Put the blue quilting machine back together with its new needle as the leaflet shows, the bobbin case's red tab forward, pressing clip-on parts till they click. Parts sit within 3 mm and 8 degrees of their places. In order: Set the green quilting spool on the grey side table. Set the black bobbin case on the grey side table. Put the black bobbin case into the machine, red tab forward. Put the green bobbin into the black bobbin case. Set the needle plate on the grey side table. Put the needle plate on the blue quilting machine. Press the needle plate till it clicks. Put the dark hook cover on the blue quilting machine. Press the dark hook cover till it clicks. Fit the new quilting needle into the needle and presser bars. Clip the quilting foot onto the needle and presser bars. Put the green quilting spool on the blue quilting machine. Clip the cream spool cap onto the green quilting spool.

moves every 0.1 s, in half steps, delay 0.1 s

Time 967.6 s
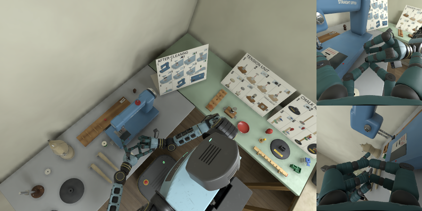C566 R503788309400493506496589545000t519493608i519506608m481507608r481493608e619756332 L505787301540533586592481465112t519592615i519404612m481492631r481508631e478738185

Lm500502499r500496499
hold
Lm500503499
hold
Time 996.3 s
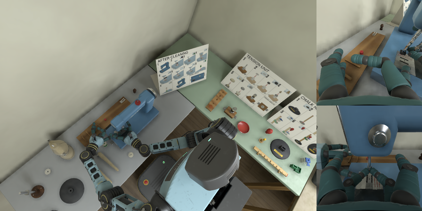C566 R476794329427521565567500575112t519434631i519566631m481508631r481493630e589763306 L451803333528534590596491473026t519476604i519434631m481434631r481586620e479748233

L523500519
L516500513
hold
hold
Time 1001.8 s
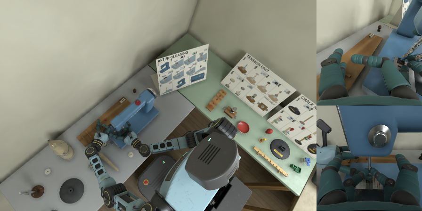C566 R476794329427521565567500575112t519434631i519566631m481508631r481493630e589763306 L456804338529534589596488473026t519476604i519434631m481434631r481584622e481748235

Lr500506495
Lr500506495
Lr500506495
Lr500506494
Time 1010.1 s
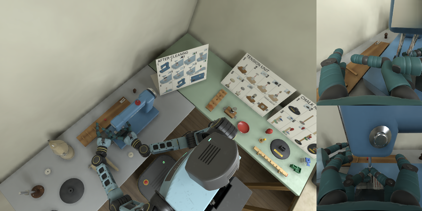C566 R476794329427521565567500575112t519436631i519566631m481508631r481493630e589763306 L456799332510517598599511488026t519476604i519434631m481434631r481583621e490757222

L505498502r500494505
L505500502r500494505
Lr500494505
Lr500493505
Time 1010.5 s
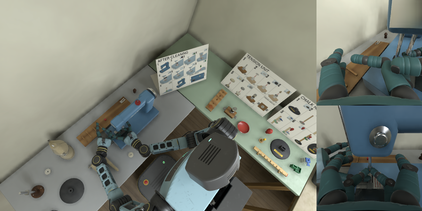C566 R476794329427521565567500575112t519436631i519566631m481508631r481493630e589763306 L456799332510517598598512488026t519476604i519434631m481434631r481580624e490757222

hold
hold
Lr500496502
Lr500501499
Lr500506495
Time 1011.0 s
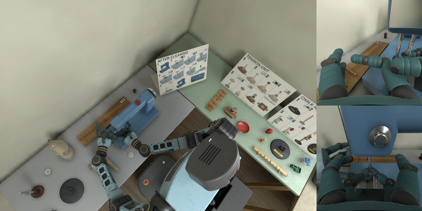C566 R476794329427521565567500575112t519436631i519566631m481508631r481493630e589763306 L456799332510517598599512487026t519476604i519434631m481434631r481578626e490757222

Lr500506495
Lr500506495
Lr500504496
L504500500r500503497
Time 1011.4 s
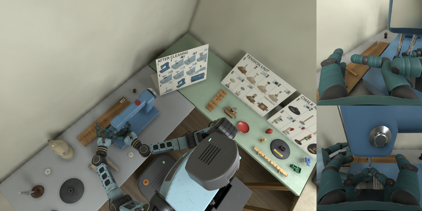C566 R476794329427521565567500575112t519436631i519566631m481508631r481493630e589763306 L456799333510517598599512488026t519476604i519434631m481434631r481581623e490757222

L505500502r500502499
Lr500498502
L506500504r500494505
Lr500494505
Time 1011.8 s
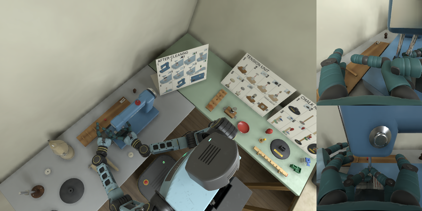C566 R476794329427521565567500575112t519436632i519566631m481508631r481493630e589763306 L456799333510517598599512488026t519476604i519434631m481434631r481581623e490757222

Lr500494505
R501498502 Lr500495504
Lr500497502
Lr500498500
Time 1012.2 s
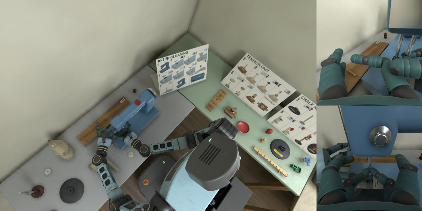C566 R476794329427521565567500575112t519436632i519566631m481508631r481493630e589763306 L457799333510517598599512487026t519476604i519434631m481434631r481578626e490757222

Lr500506495
Lr500506495
Lr500506495
Lr500506495
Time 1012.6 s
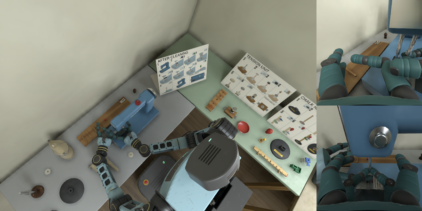C566 R476794329427521565567500575112t519436632i519566631m481508631r481493630e589763306 L456799333510517598599512488026t519476604i519434631m481434631r481580624e490757222

Lr500506495
Lr500506496
Lr500505497
R504498498 Lr500500501
Lr500496504
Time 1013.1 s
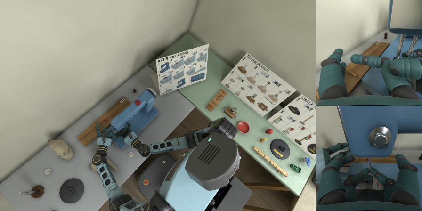C566 R476794329427521565567500575112t519436632i519566631m481508631r481493630e589763306 L456799333510517598599512488026t519476604i519434631m481434631r481580623e490757222

Lr500494505
hold
Lr500496503
Lr500498501
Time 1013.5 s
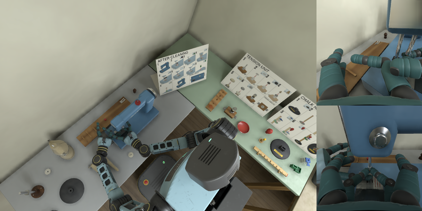C566 R476794329427521565567500575112t519436631i519566631m481508631r481493630e589763306 L457799333510517598599512488026t519476604i519434631m481434631r481578626e490757222

Lr500504497
Lr500506495
R502498499 Lr500506495
Lr500506495
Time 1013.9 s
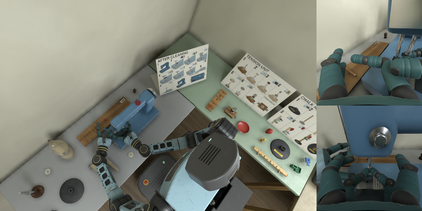C566 R476794329427521565567500575112t519436631i519566631m481508631r481493630e589763306 L456799333510517598599512488026t519476604i519434631m481434631r481580625e490757222

Lr500505495
hold
hold
L504498498500500500500r500505498
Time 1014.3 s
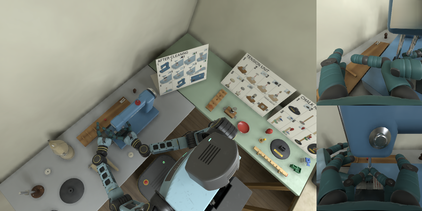C566 R476794329427521565567500575112t519436631i519566631m481508631r481493630e589763306 L456799333510517598599512488026t519476604i519434631m481434631r481580623e490757222

L504496498499500498500r500498502
L502494499498500494500r500494505
L502492499499500492500r500494505
Lr500493505
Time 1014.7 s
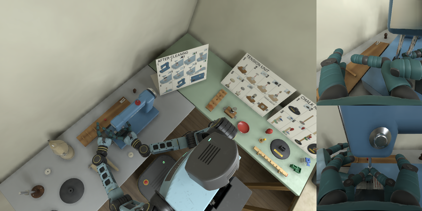C566 R476794329427521565567500575112t519436631i519566631m481509631r481493630e589763306 L456799333510517598599511488026t519476604i519434631m481434631r481578625e490757222

Lr500499502
Lr500504498
Lr500506496
Lr500507495
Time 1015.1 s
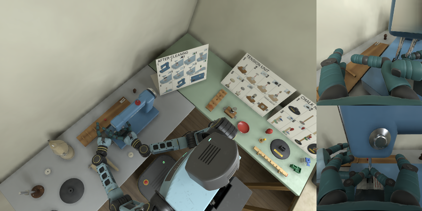C566 R476793329427521565567501575112t520435631i519566631m481509631r481494630e589763306 L456799333510517598599508488026t519476604i519434631m481434631r481575628e490757222

Lr500507495
Lr500507495
Lr500506495
Lr500506495
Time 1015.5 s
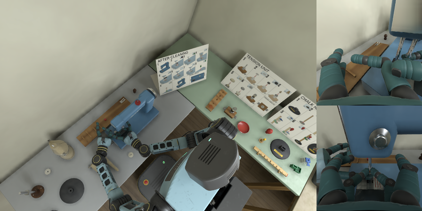C566 R476793329427521565567501574112t520435631i519566631m481509631r481494630e589763306 L456799333510517598599508488026t519476604i519434631m481434631r481580625e490757222

Lr500506495
Lr500506495
Lr500505495
L503498497r500504496
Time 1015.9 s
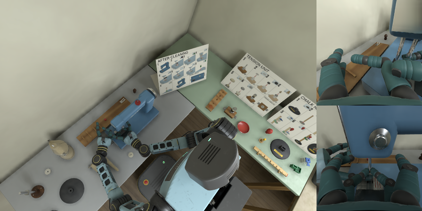C566 R476793329427521565567501574112t520435631i519566631m481508631r481494630e589763306 L456799333510516598599508489026t519476604i519434631m481434631r481581623e490757222

L502498495r500503497
Lr500503498
Lr500501501
Lr500495504
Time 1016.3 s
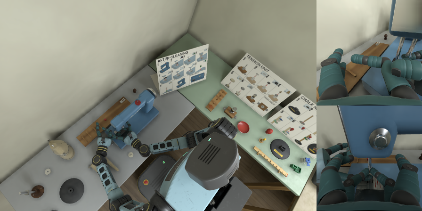C566 R476793329427521565567501575112t520435631i519566631m481509631r481494630e589763306 L456799333510517598599508489026t519476604i519434631m481434631r481580623e490757222

Lr500494505
hold
Lr500501500
Lr500504498
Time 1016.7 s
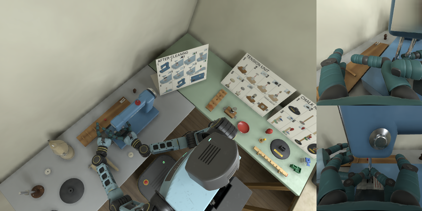C566 R476793329427521565567501575112t520434631i519566631m481509631r481494630e589763306 L456799333510517598599508488026t519476604i519434631m481434631r481575628e490757222

Lr500504497
hold
Lr500502498
hold
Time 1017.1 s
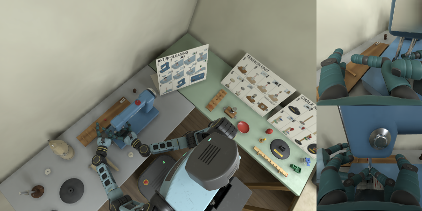C566 R476793329427521565567501575112t520434631i519566631m481509631r481494630e589763306 L456799333510517598599508488026t519476604i519434631m481434631r481578625e490757222

hold
Lr500503498
Lr500504498
Lr500505497
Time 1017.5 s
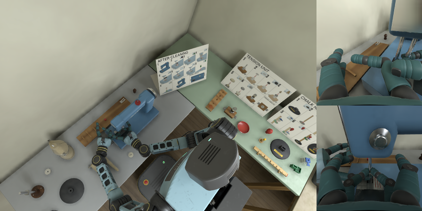C566 R476793329427521565567501575112t520434631i519566631m481509631r481494630e589763306 L456799333510517598599508488026t519476604i519434631m481434631r481579625e490757222

hold
Lr500504497
hold
Lr500503497
hold
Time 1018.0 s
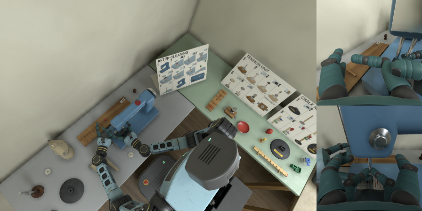C566 R476793329427521565567501575112t520434631i519566631m481509631r481494630e589763306 L456799333510517598599508488026t519476604i519434631m481434631r481580624e490757222

Lr500502498
hold
Lr500503499
Lr500502500
Lr500499502
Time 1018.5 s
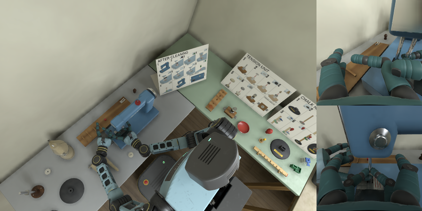C566 R476793329427521565567501575112t520434631i519566631m481509631r481494630e589763306 L456799333510517598599508488026t519476604i519434631m481434631r481580624e490757222

Lr500500501
hold
Lr500502498
Lr500506495
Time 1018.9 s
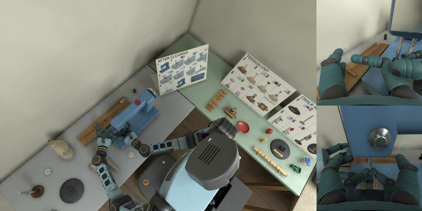C566 R476793329427521565567501575112t520434631i519566631m481509631r481494630e589763306 L456799333510517598599508488026t519476604i519434631m481434631r481579626e490757222

hold
Lr500506495
Lr500506495
Lr500504496
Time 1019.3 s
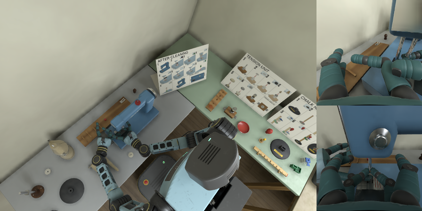C566 R476793329427521565567501575112t520434631i519566631m481509631r481494630e589763306 L456799333510517598599508488026t519476604i519434631m481434631r481581624e490757222

hold
Lr500503497
Lr500503499
Lr500498502
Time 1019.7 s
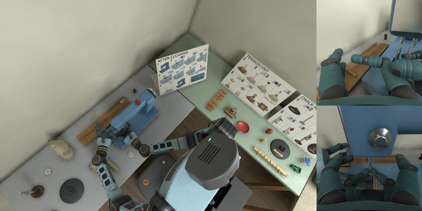C566 R476793329427521565567501575112t520434631i519566631m481509631r481494630e589763306 L456799333510517598599508489026t519476604i519434631m481434631r481580623e490757222

Lr500494505
Lr500494505
Lr500497503
Lr500501499
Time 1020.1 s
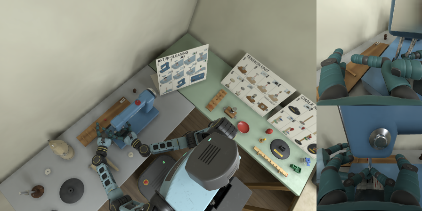C566 R476793329427521565567501575112t520434631i519566631m481509631r481494630e589763306 L456799333510517598599508488026t519476604i519434631m481434631r481575627e490757222

Lr500501500
hold
Lr500501500
hold
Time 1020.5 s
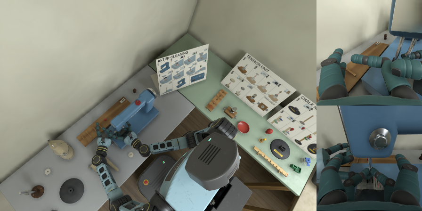C566 R476793329427521565567501575112t520434631i519566631m481509631r481494630e589763306 L456799333510517598599508488026t519476604i519434631m481434631r481577627e490757222

hold
hold
Lr500501500
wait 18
L504498498
L506498498
hold
hold
hold
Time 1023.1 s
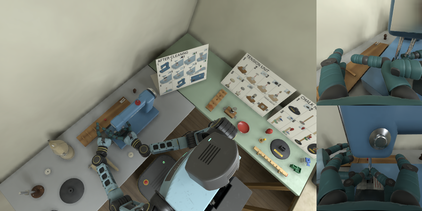C566 R476793329427521565566501575112t520434631i519566631m481509631r481494630e589763306 L456799332510517598599508488026t519476604i519434631m481434631r481577627e490757221

hold
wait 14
Rm500502500r500497501
Rr500498500
hold
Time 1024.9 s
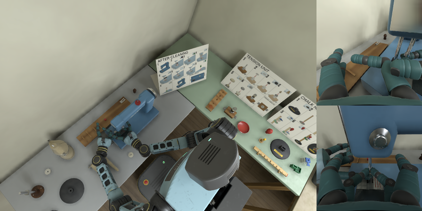C566 R476793329427521565566501575112t520434631i519566631m481509631r481494630e589763306 L457799332511517598599508488026t519476604i519434631m481434631r481577627e490757221

Rm500502500r500498500
Rr500498500
Rr500497501
Rm500502500r500497501
Rm500502500r500497501
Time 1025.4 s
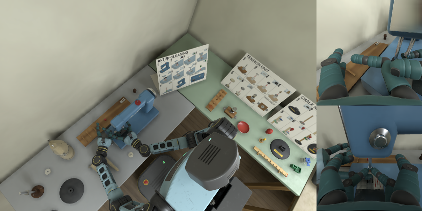C566 R476793329427521565566501575112t520434631i519566631m481512631r481490630e589763306 L457799332511517598599508488026t519476604i519434631m481434631r481577627e490757221

hold
Rr500498500
Rr500498500
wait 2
R504504500
R504508500
hold
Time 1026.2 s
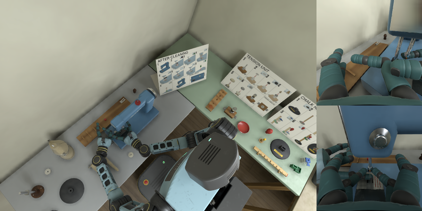C566 R476794329427521565566501575112t520434631i519566631m481514631r481486631e589763306 L457799332511517598599508488026t519476604i519434631m481434631r481577627e490757221

L502496499
hold
hold
hold
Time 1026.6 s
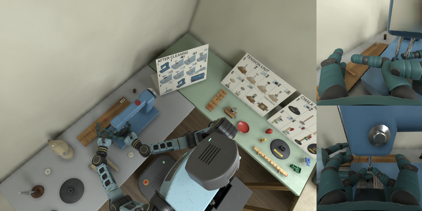C566 R476794329427520565566502575112t520434631i519566631m481514631r481486631e589763306 L457799332510516598599508488026t519476604i519434631m481434631r481577627e490757221

R504502500503500497500
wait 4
R505502502
hold
hold
hold
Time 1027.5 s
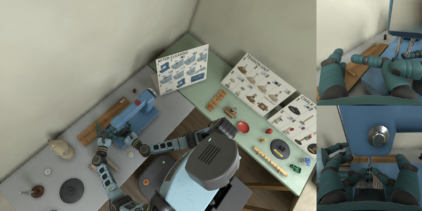C566 R476794329427520565566501575112t521433631i519566631m481514631r481486631e589763306 L457799332510516598599508488026t519476604i519434631m481434631r481577627e490757221

hold
Rm500498500r500502500
hold
hold
Rm500498500r500502500
Rm500499500r500501500
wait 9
Rm500497500r500502500
hold
Rr500502500
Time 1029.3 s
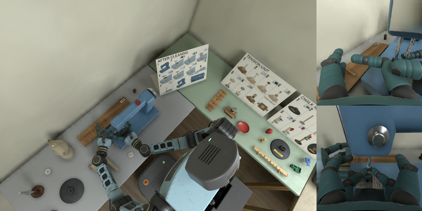C566 R476794329427520565566501575112t521433630i519566631m481511631r481489631e589763306 L457799332510516598599508488026t519476604i519434631m481434631r481577627e490757221

Rm500497499r500503499
Rr500503499
hold
Rm500497499
Rm500496499r500503500
hold
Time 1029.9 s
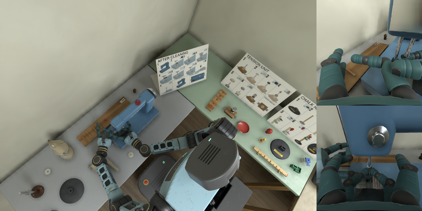C566 R476794329427520565566501575112t521433630i519566631m481508631r481492630e589763306 L457799332510516598599508488026t519476604i519434631m481434631r481577627e490757221

hold
Rr500503499
Rm500498499
Rr500502499
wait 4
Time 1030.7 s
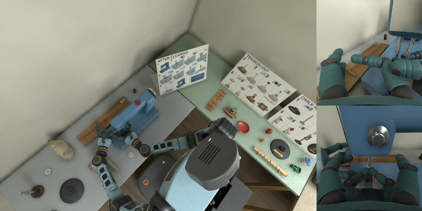C566 R476794329427520565566501575112t521433630i519566631m481509631r481491631e589763306 L457799332510516598599508488026t519476604i519434631m481434631r481577627e490757221

hold
Rm500502500r500498500
hold
hold
Rm500502500r500498500
hold
hold
Rm500501500r500499500
hold
hold
hold
R504504498
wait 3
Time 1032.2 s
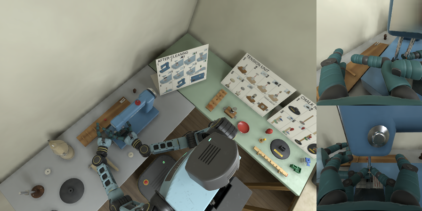C566 R476794329427520565567501575112t521433631i519566631m481511631r481489631e589763306 L457799332510516598599508488026t519476604i519434631m481434631r481577627e490757221

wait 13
R506502500
Re499500509
hold
hold
R504504500
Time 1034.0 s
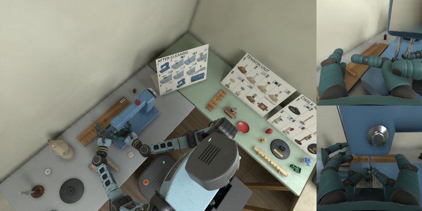C566 R476794329427521565567501574112t521433631i519566631m481511631r481489631e589763307 L457799332510516598599508488026t519476604i519434631m481434631r481577627e491757221

hold
L502498499497500499500
hold
hold
hold
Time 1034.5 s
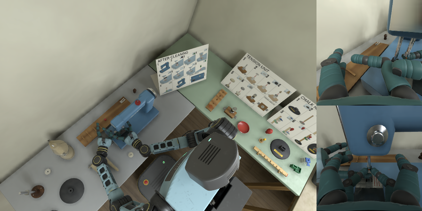C566 R476794329427521565567501574112t521433630i519566631m481511631r481489631e589763307 L457799332510516598599508489026t519476604i519434631m481434631r481577627e491757221

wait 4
Rm500497500r500503500
hold
Rr500503499
Rm500497499r500503499
Rr500503499
